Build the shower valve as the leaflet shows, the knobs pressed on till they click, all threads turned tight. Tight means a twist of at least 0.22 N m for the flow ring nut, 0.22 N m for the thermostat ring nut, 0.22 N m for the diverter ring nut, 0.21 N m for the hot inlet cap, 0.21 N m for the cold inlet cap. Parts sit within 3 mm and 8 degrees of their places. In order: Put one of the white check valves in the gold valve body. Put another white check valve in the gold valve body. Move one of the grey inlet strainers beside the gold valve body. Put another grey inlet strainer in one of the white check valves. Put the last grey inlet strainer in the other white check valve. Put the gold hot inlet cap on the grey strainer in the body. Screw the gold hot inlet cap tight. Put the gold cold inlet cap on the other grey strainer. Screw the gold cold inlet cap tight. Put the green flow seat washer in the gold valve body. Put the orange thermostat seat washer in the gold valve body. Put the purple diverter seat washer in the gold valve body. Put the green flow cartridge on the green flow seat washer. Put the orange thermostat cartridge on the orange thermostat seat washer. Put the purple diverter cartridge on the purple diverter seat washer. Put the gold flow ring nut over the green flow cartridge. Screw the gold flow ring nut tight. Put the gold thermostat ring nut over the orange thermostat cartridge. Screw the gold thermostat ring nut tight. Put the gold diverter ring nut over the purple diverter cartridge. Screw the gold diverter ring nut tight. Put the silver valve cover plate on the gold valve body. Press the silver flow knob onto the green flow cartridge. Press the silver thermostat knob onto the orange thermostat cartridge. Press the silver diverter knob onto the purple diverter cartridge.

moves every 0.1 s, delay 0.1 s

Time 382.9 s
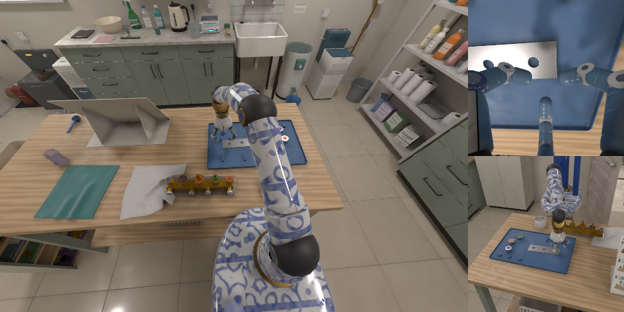C554 R493669406505600497412506548038t500473633i524513633m477513633e518574339 E496554

R499509501
R499514501
R500517501
R500515500
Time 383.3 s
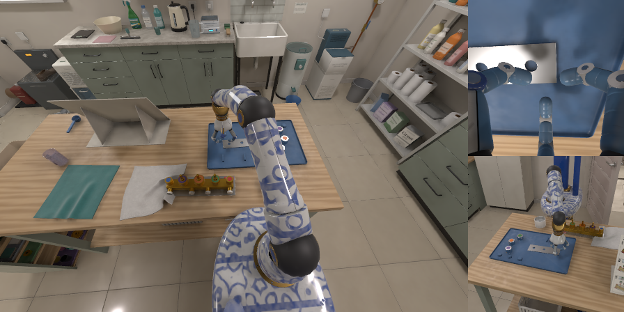C554 R492674406505600497412506547038t500473633i524513633m477513633e517577341 E496554

R500511500
R500507500
R500505500
R500503500
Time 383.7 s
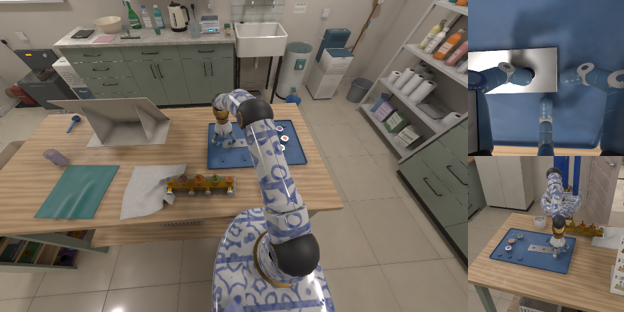C554 R492678406505600497412506547038t500473633i524513633m477513633e517578341 E496554

R500502500
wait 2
Rt500505500i496498500m504498500
hold
Rt500499500i496498500m504498500
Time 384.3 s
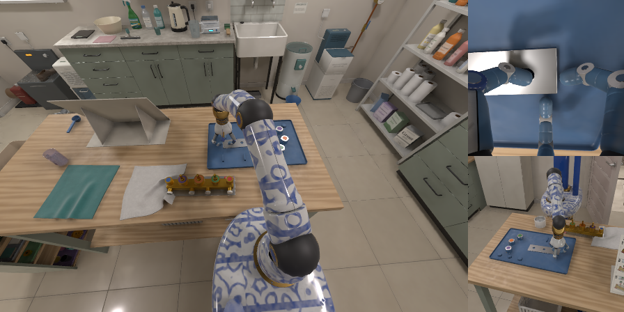C554 R492679406505600497412506547034t500476632i522512632m478512632e517579342 E496554

Ri496498500m504498500
Ri496498500m504498500
Ri500501500m504498500
Rt500502500i498499499m501500499
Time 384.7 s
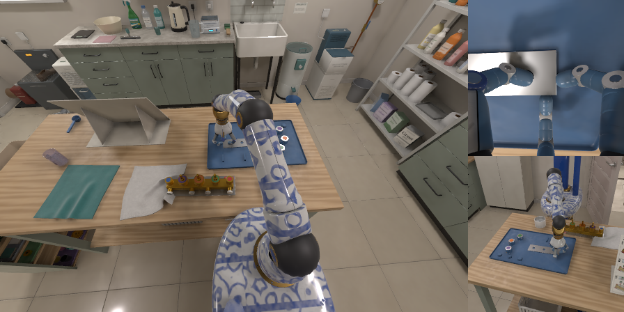C554 R492679406505600497412506547029t500474632i518510632m482510632e517579342 E496554

Rt500505499i496498498m503499498
Rt500505498i496497497
Rt500506498i494496497m505497497
R500499500m506496497
R500497500500500501500
R500495500500500502500i494495496
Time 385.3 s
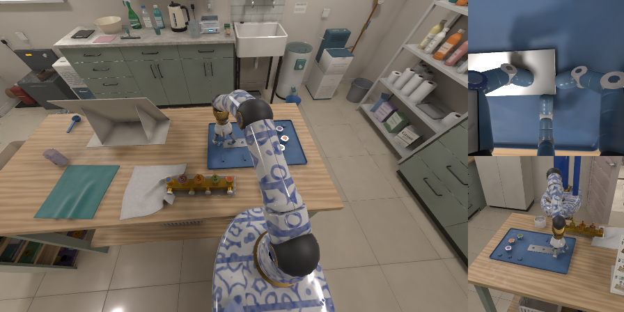C554 R492679406505600497412506547027t500475633i517511632m484510632e517578341 E496554

R501493500500500504500t500506497i494495496
R501491500500500505500
R501490500499500505500
R502490499499500505500
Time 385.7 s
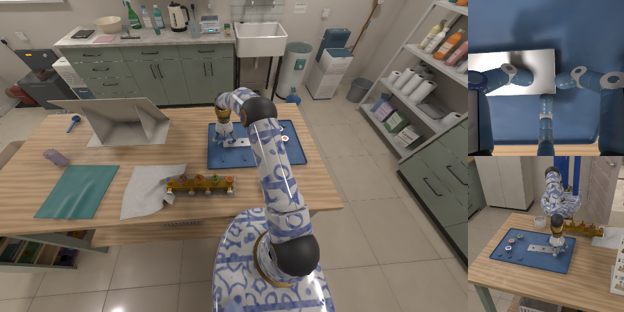C554 R492676406500600497412501547026t500475633i517511632m484509632e519576341 E496554

R503491496499500505500t500507496i493495495m507496496
R505494493500500504500t500508495i492494494m508496495
R505497490i491494494m508495495
R507499485499501500500
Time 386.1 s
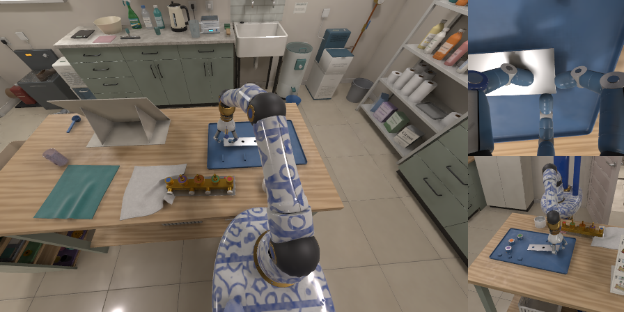C554 R494673404493600496412495547026t500475633i517511632m484510632e525571339 E496554

R509499479499502500500
R510499476500502500500
R511499475e502481486
R511499475499501499500
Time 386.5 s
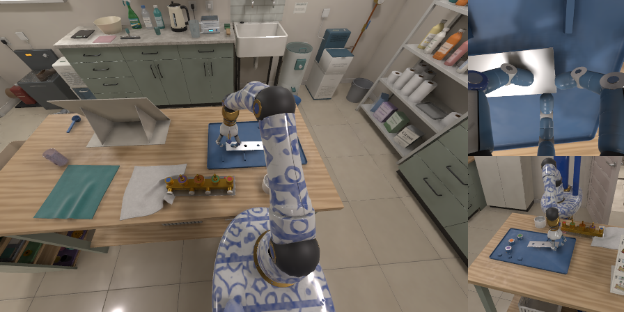C554 R497672394492600496413495549026t500475633i516511632m485510632e527563334 E496554

R510499476499502500500
R510499479
R507500484
R504500489
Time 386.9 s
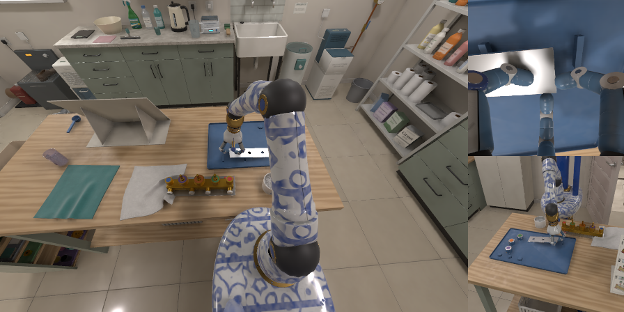C554 R502672384492600496414495550026t500475633i516511632m485510632e529557329 E496554

R503499493500501499500
R502501495500501498500m506495496
R500504498500500497500
R499505500500500497500
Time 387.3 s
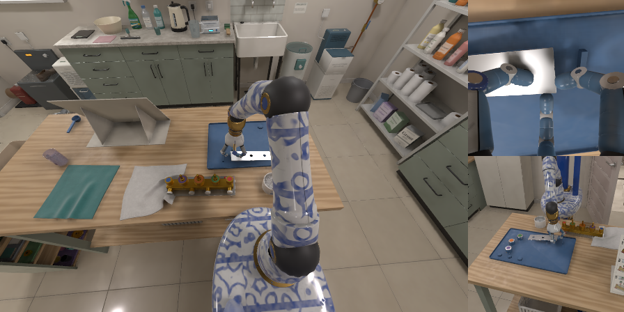C554 R503673382493600496414496551026t500475633i516511632m485510632e528556328 E496554

R499504500500500497500
hold
R500501500
hold
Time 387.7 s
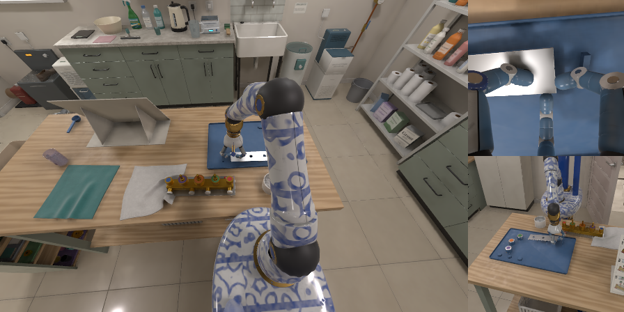C554 R503674382497600496414499551026t500475633i516511632m485510632e526557328 E496554

hold
Rt500509495i493493495
Rt500505497i496496497m503497498
R500500500500499500500t500500499i499500500m501500500
R500500500500498500500t500499500i501501500m499500500
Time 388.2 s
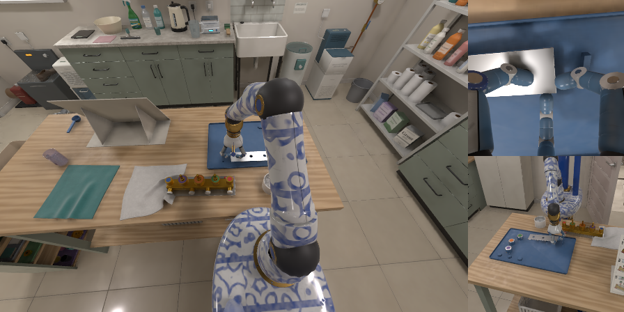C554 R503675382497600496414500550026t500475633i516511632m484510632e526557328 E496554

R500500500500498500500t500498500i502501500m498501500
R500498500t500497500i503501500m497502500
R500494500500499500500t500497500i503502500m497502500
R501488500t500496500i506503500m494504500
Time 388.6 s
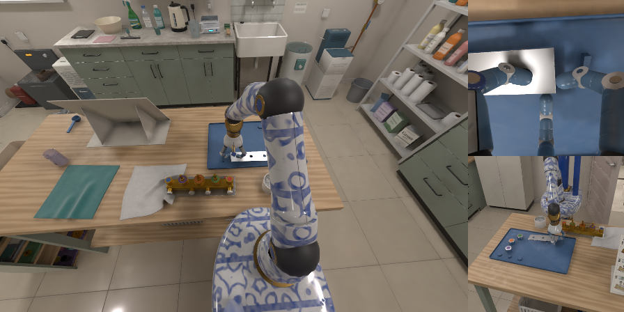C554 R503673382498600496412500548032t500472633i518512632m482511632e526557328 E496554

R501482500t500499500i505502500m494503501
R505483500501501500500t500501500i504501500
R514489499502502499500
R517495499502502498500
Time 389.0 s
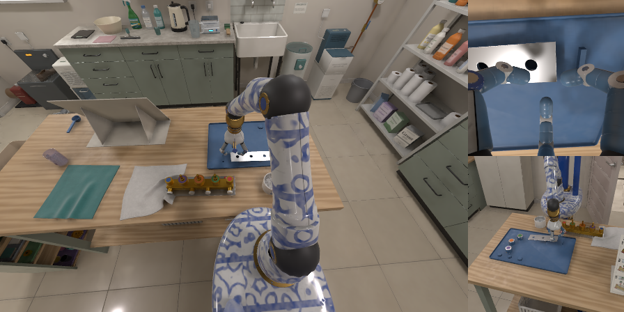C554 R506667382498600498413499550040t500472633i523514632m476514633e528553324 E496554

R513499498501501498500
R508500499501501499500
hold
hold
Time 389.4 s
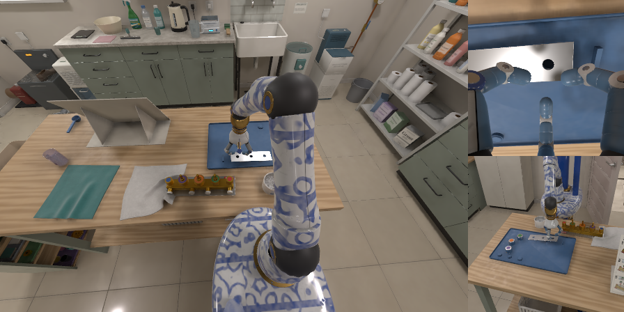C554 R510667381500600500414500551040t500472633i524514632m476514633e529552322 E496554

hold
Rt500498502i502501502m498501502
Rt500487510i512506510m488507510
Rt500469515i529516516m471516515
Rt500458512i538522512m462522512
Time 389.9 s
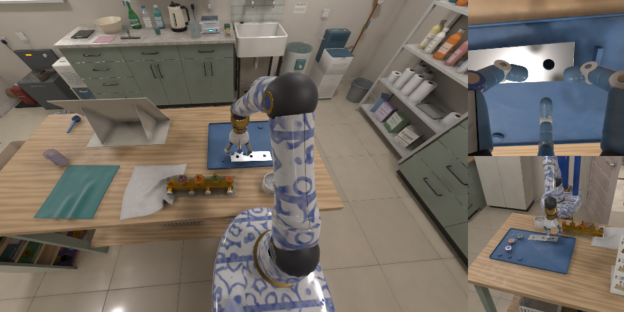C554 R510667381500600500414500551068t500458643i536521643m464521643e529552322 E496554

Rt500464504i534519504m466519504
Rt500477498i521512498m479512498
Rt500489498
Rm497502499
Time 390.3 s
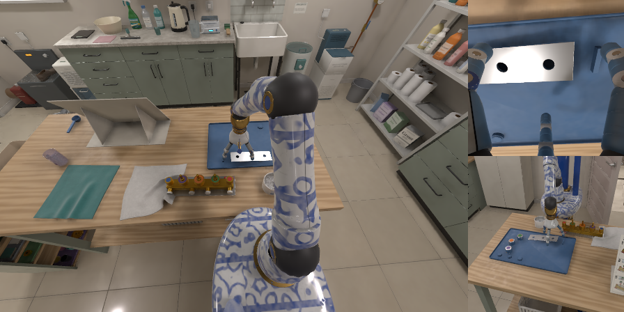C554 R510667381500600500414500551142t500420647i570540647m430540647e529552322 E496554

hold
R500498500500502500500t500510500i495497500m505497500
R501497500500505500500t500513500i490494500m510494500
R504496501500510501500i490494500m510494500
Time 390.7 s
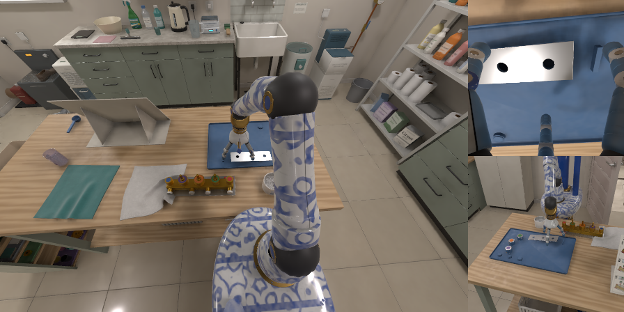C554 R510666381500600500416500554133t500427647i565538647m435538647e529551322 E496554

R507495501500516501500t500507499i491495499m509495499
R512495502499522501500t500505500i490494500m509495500
R516497502499528501500t500505500i490494500m510495500
R519498503499531501500t500505500i495497500m504498500
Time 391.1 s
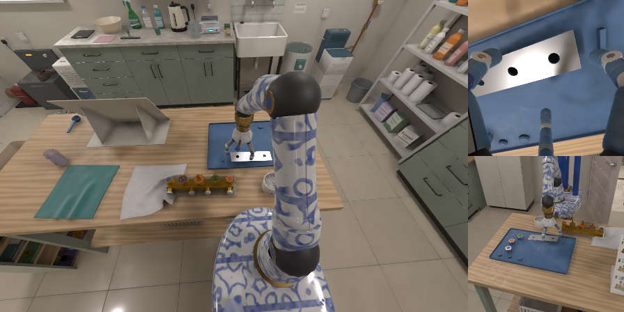C554 R515664382498600500438499579109t500435647i553530647m446531647e530550321 E496554

R520499503499532501500t500507500i496498500m504498500
R518499503499530501500i499500500m500499500
R515500502499524501500t500505501i487492500m513492500
R511500501500518501500t500498500i498499500m502499500
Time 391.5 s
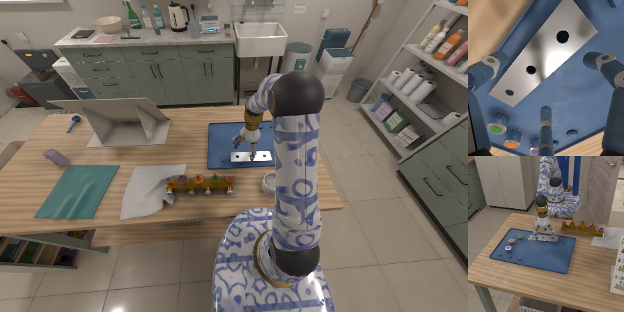C554 R522664383496600500478500598097t500442647i548528647m451528647e531550321 E496554

R507500501500512501500t500502500
R504500501500507500500i505503500m496502500
R502500500
hold
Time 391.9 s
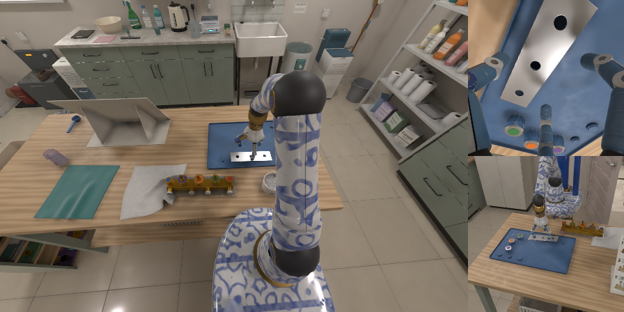C554 R525664383495600500491499600096t500444647i548528647m452528647e531550320 E496554

hold
hold
R500506499499500501500
R500512499
R501516499500499501500
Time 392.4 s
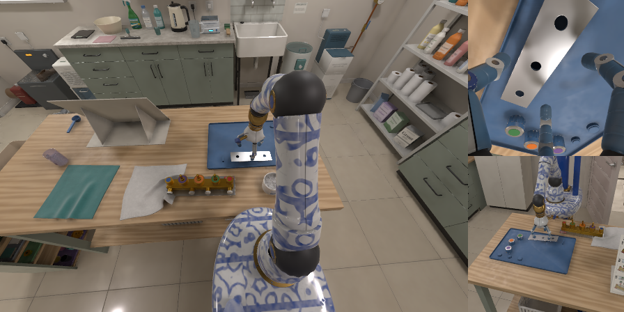C554 R525665383495600500491500600096t500444647i548528647m452528647e531550321 E496554

R501517498
R500514499
R500509500500500500500
R500506500
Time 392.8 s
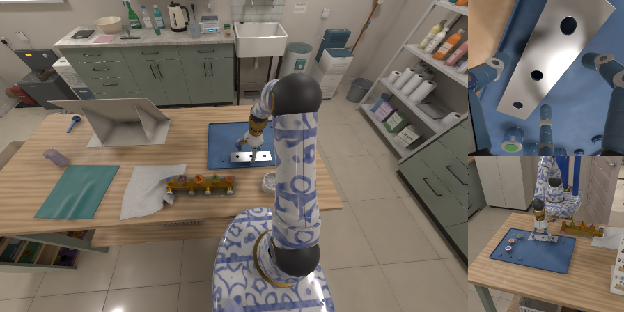C554 R525673382494600499490500600096t500444647i548528647m451528647e532554325 E496554

R500504500
hold
hold
hold
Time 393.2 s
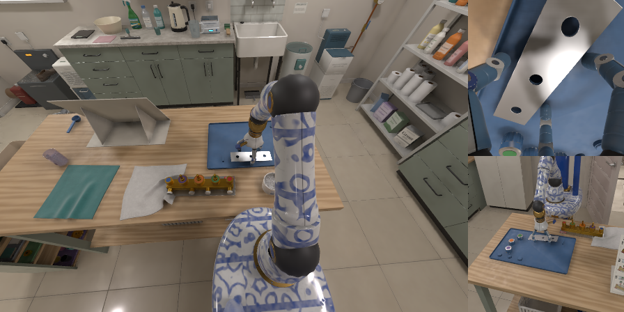C554 R525674383494600499490500600096t500444647i548528647m451528647e532554326 E496554

Rt500505500i496498500m504498500
hold
Ri496498500m504498500
Rt500503500i496497500m504498500
Rt500504500i496497500m504498500
Rt500504500i496497500m504498500
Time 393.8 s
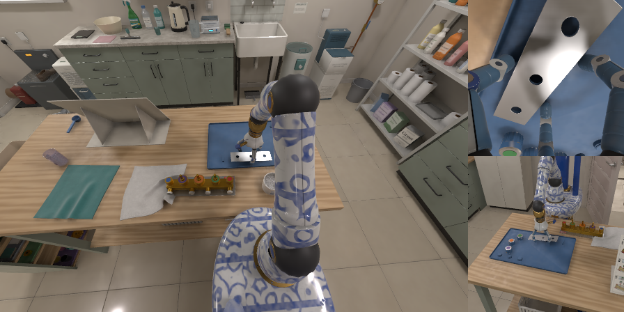C554 R525674383494600499490500600086t500449647i544526647m456525647e532554326 E496554

Rt500505500i496498500m504498500
Rt500500499i496498500m504498500
Ri496497500m504497500
Ri496497500m499500500
Ri500499500
Rt500505500i497498499m504497499
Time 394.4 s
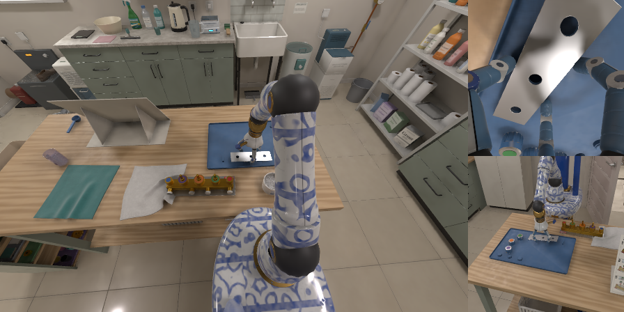C554 R525674383494600499490500600078t500451646i538523647m460524647e532554326 E496554

Rt500509499i492495498m510494498
Rt500511499i489493497m513492497
Ri491493498m509493498
R500498500t500513499i493492499m506492499
R500496500i496492499m504492499
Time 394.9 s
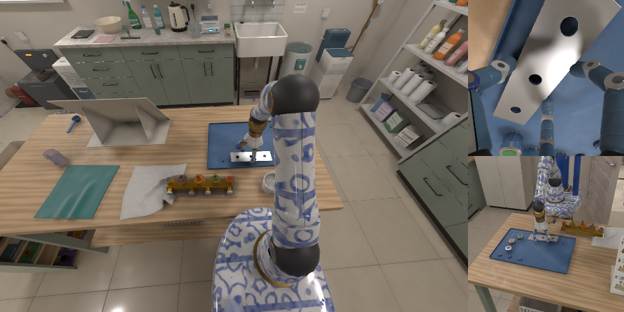C554 R525674383494600499490500600068t500452646i532522645m468522646e532554326 E496554

R500494500t500512498i497491499m503492499
R500492500
R500490500i497490499m503491499
R499484499
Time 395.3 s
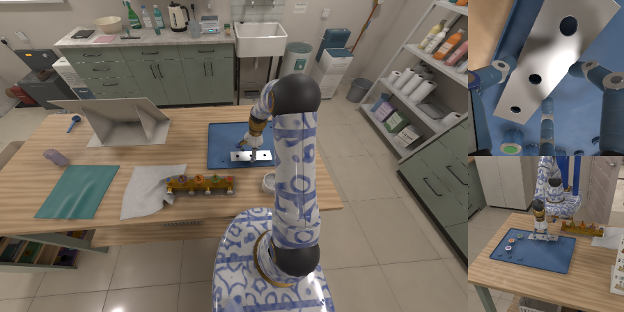C554 R525672383494600500490500600067t500452647i532521646m468521646e532553324 E496554

R498477498500501499500i497491499m502491499
R492471496
R484466494499501499500i498491499m501491499
R476467490499502499500
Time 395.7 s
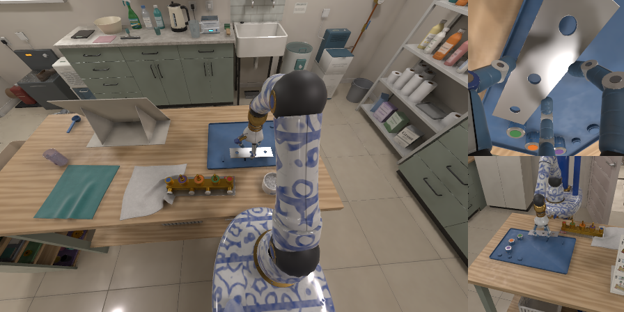C554 R523662382495600500491500600067t500451646i532520646m468520646e531549319 E496554

R468473486
R463481483500501499500
R460487483500501499500
R459491482499501499500
